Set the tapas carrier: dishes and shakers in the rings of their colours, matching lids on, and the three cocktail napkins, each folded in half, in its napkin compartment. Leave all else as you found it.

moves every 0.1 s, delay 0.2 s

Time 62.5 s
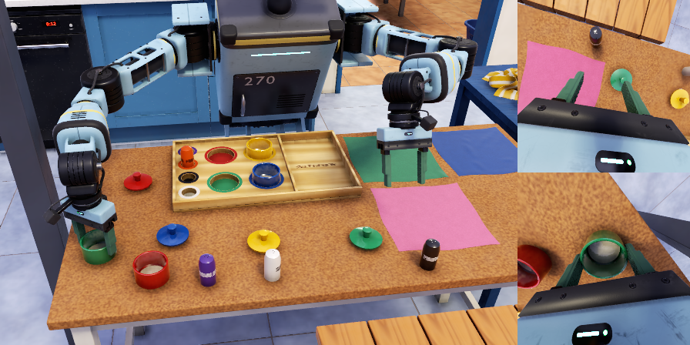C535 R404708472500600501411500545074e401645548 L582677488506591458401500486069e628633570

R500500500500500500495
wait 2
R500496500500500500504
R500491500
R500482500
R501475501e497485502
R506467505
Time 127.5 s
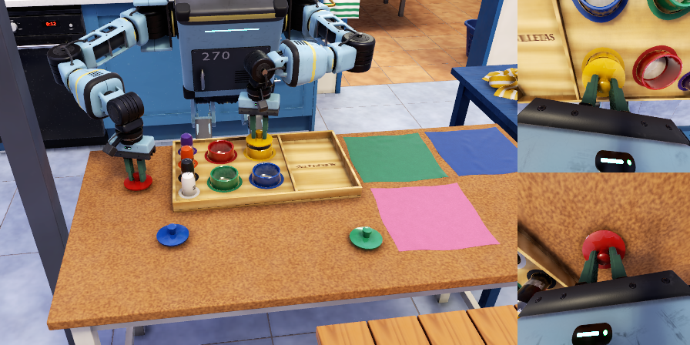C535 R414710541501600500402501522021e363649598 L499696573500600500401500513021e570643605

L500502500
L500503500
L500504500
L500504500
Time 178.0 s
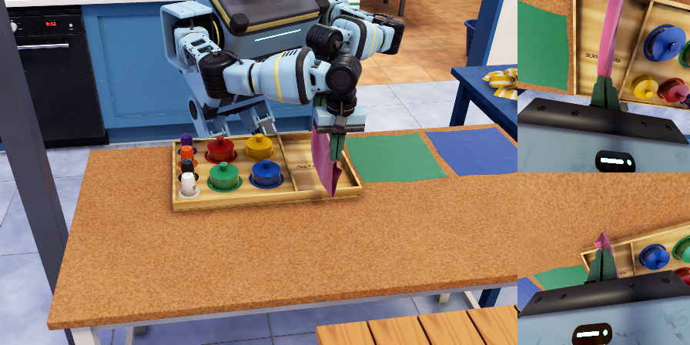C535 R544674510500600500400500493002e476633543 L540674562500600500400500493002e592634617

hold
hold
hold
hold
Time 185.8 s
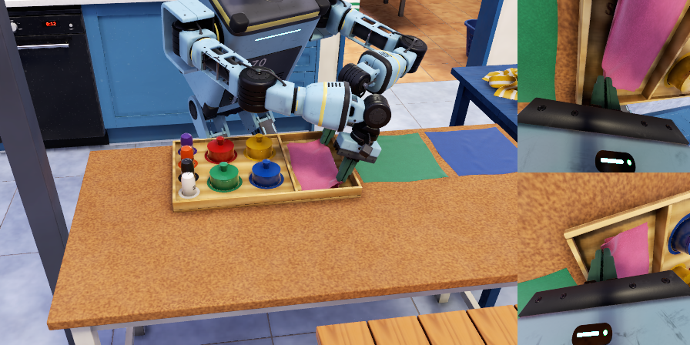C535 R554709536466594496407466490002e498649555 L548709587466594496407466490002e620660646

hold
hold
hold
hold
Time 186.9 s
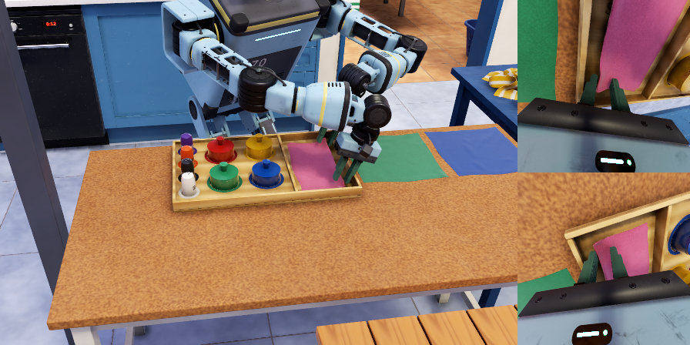C535 R554708536466594496407466490024e498648556 L549708587466594496407466490024e620660646

R504484501501500497500 L503484501501500496500
R503481502500500496504 L503481501501500496500
R500481503500500494500 L501481502500500495500
R496483503501500492503 L498483504501500493505
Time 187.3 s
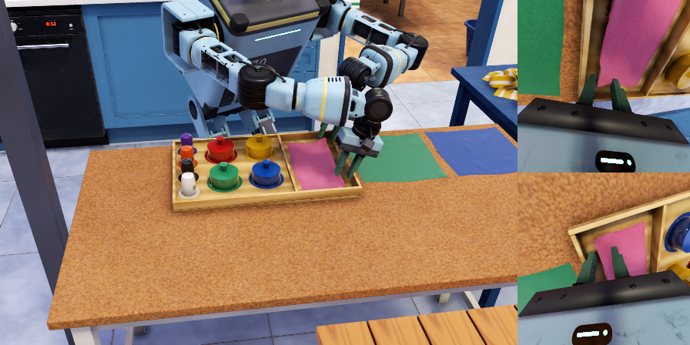C535 R555702536470595497405469490029e497645554 L550702588470595497405470490027e620655644

R494484504502501492500 L495485505501500492500
R493485504501501492503 L493485504501501492503
R493485504501501492500 L494484504501501492500
R492484504501501492503 L494484505501501492503
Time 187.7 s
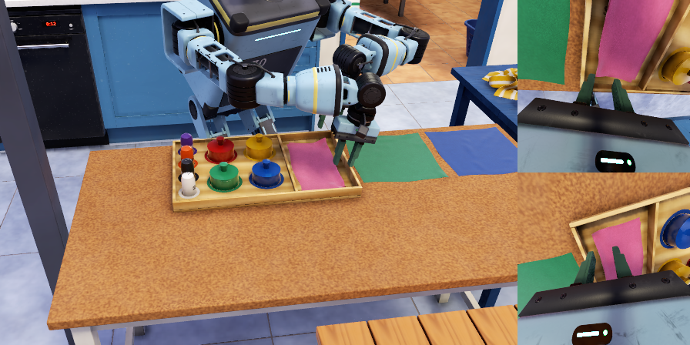C535 R554695538481598498402480490035e487642548 L549695589480598498402480490035e618649639

R492484504501500493500 L494484505501501492500
R493485504501500493500 L494484504501501492500e490480487
R495487504501501493500 L495486504501500493500
R495489503501501495500 L496490503501500495500
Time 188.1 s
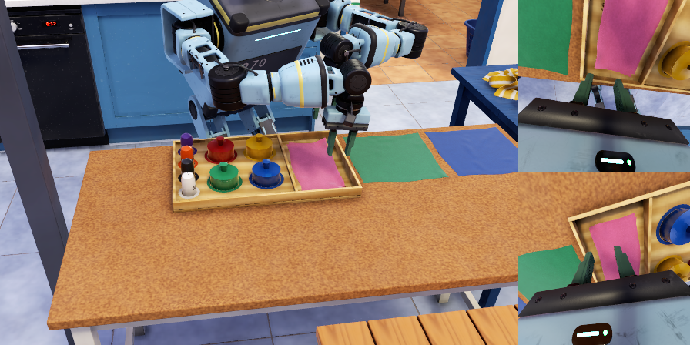C535 R550688540492600499401492491038e478641544 L546688591493600499401493491038e614641633

R497493502501500497500 L497494502500500497500
R499496501501500498503 L499496501500500498503
hold
R499500500 L500499500
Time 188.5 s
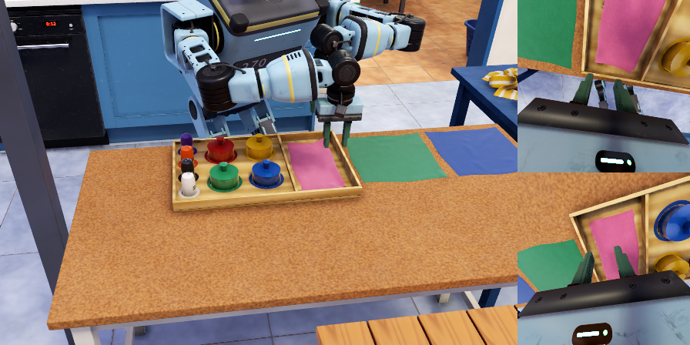C535 R549683541500600500400500491038e474640542 L545684592500600500400500491039e611637631

hold
R500500500
hold
hold
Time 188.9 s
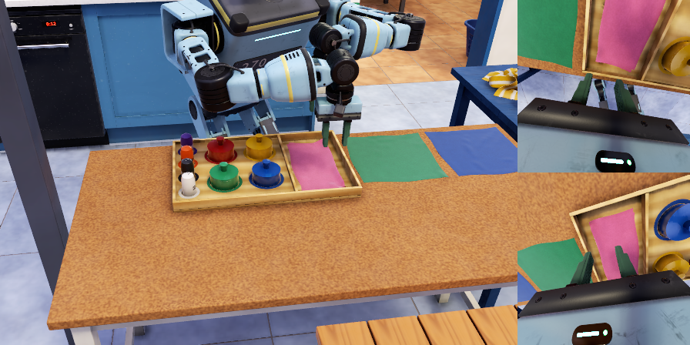C535 R549683541500600500400500492041e473641542 L545683593500600500400500491041e611637631

hold
B501501500
B503505500
B505511500
B507516500
B509521500
B512525500
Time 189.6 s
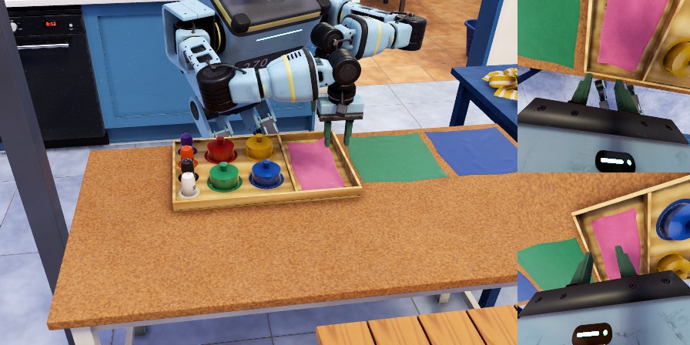C535 R552683541500600500400500492041e478640543 L548683593500600500400500491041e616637631

B514529500
B515532500
B515534500
L500500500 B516535499
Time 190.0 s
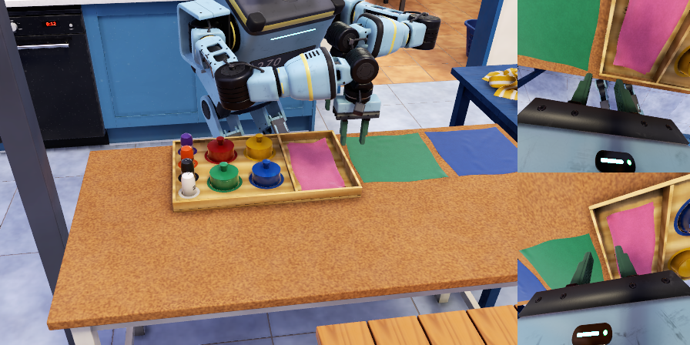C535 R565683543500600500400500492041e492640545 L561683595500600500400500491041e629637633

B517535499
B517535500
B516535500
B515533500
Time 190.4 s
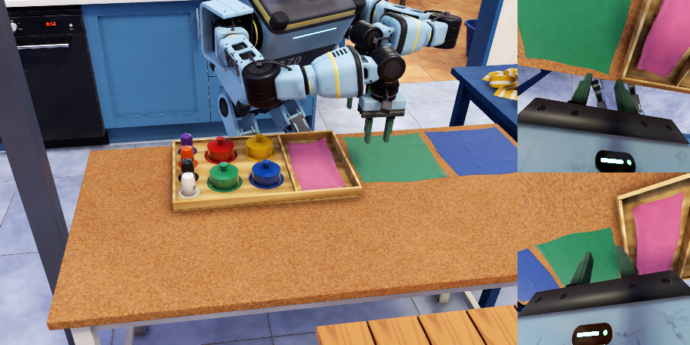C535 R581683546500600500400500492041e509640547 L577683597500600500400500492041e646637636

B513529500
L499500500 B512525500
B510522500
B508518500
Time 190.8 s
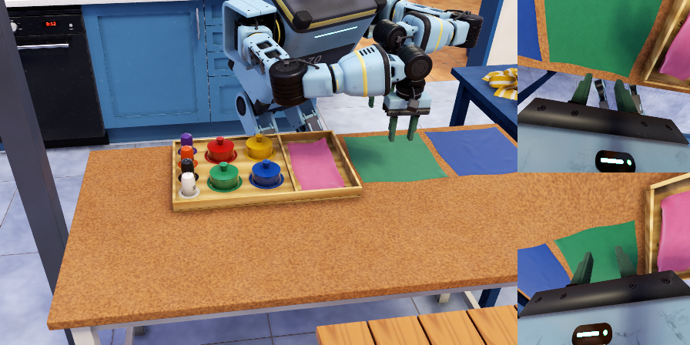C535 R597683548500600500400500492041e523640549 L593683600500600500400500492041e661637638

B506513500
B503507500
hold
hold
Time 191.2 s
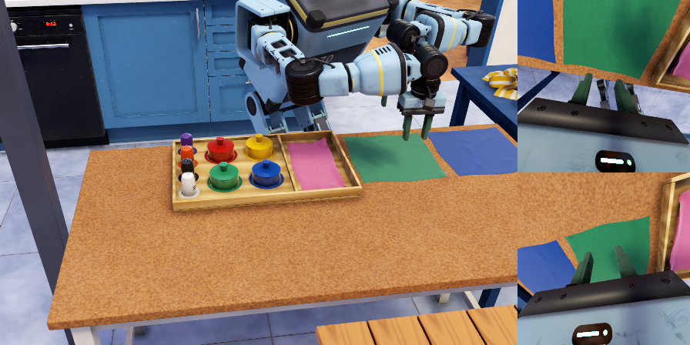C535 R605683549500600500400500492041e529640550 L601683601500600500400500492041e667637639

hold
hold
hold
hold
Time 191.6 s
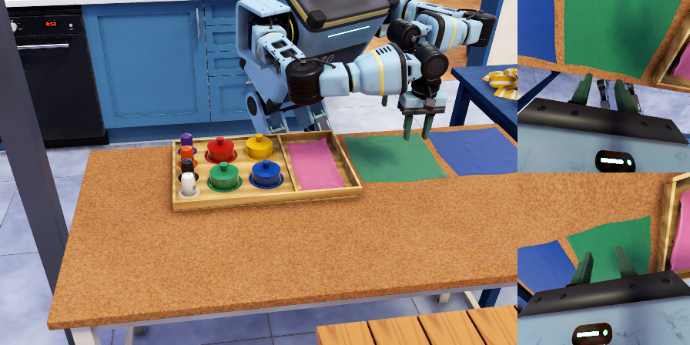C535 R604683549500600500400500492041e529640550 L600683601500600500400500492041e667637639

hold
R500503500 L499503500
R499507500 L499507500
R498514500 L498514501
R497520500 L497521501
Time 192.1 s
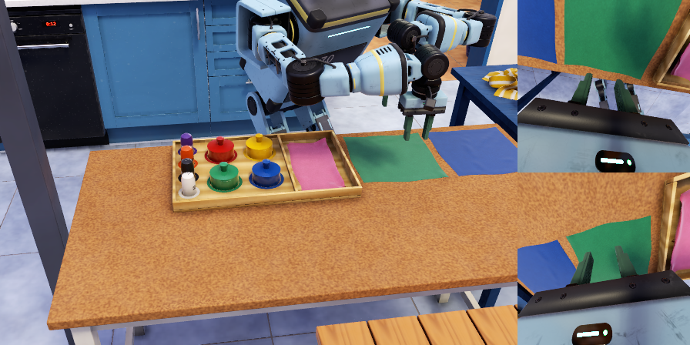C535 R604685550500600500400500492041e529641550 L600685601500600500400500492041e667638639

R496528500500501500500 L496529500500501500500
R496534501 L495534500
R497537501 L496536500
R497536500 L496536500
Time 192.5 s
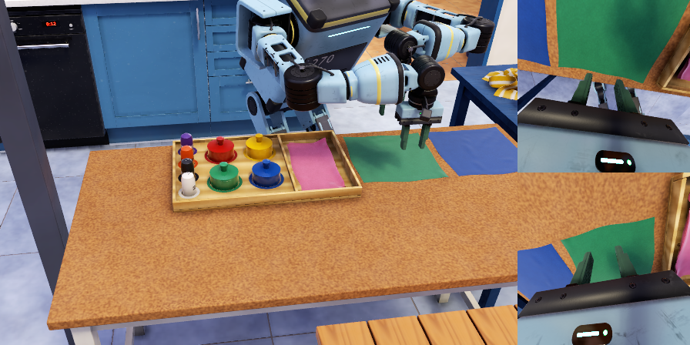C535 R603694550500600500400500493041e527647550 L599695601500600500400500492041e666645638

R498530500 L498531501
R499523500 L499524500e499510501
R500516500 L500516500
R500510500 L500509500
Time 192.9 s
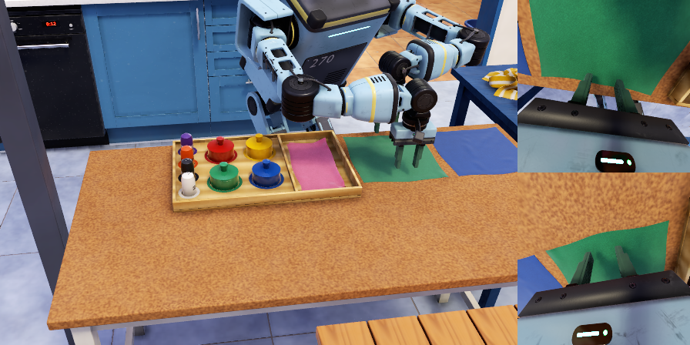C535 R602709550500600500400500493041e526654551 L597709601500600500400500493041e665653639

L500504500
R500501500
hold
hold
